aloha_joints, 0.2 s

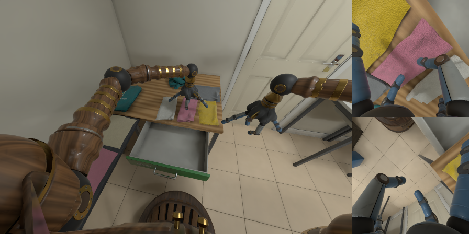R joints 65 108 -101 121 100 -71 53, 573 -324 940, -1 0 -100, 100 0 -1, 40, tips 0 -30 179, 146 0 157, 0 30 178, -146 0 157. L joints 19 88 -100 73 92 -80 51, 795 46 847, -1 0 -100, -100 5 1, 56, tips 0 38 179, 146 0 157, 0 -38 179, -146 0 158. Torso joints 243. Base. Head 11 49. Camera 114 12 1485, 64 12 -76, 18 -98 0
[0.335, 1.544, -1.741, 1.266, 1.600, -1.403, 0.882, 0.29, 0.000, 0.038, 0.179, 0.146, 0.000, 0.157, 0.000, -0.038, 0.179, -0.146, 0.000, 0.158, 1.134, 1.885, -1.769, 2.118, 1.747, -1.245, 0.925, 0.21, 0.000, -0.030, 0.179, 0.146, 0.000, 0.157, 0.000, 0.030, 0.178, -0.146, 0.000, 0.157, 0.243, 0.000, 0.000, 0.000, 0.184, 0.855]

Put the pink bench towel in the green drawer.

[0.312, 1.519, -1.746, 1.218, 1.579, -1.384, 0.863, 0.29, 0.000, 0.037, 0.179, 0.145, 0.000, 0.158, 0.000, -0.037, 0.179, -0.145, 0.000, 0.158, 1.133, 1.883, -1.771, 2.117, 1.746, -1.244, 0.925, 0.21, 0.000, -0.030, 0.179, 0.146, 0.000, 0.158, -0.001, 0.031, 0.179, -0.147, 0.000, 0.157, 0.244, 0.000, 0.000, 0.000, 0.184, 0.855]
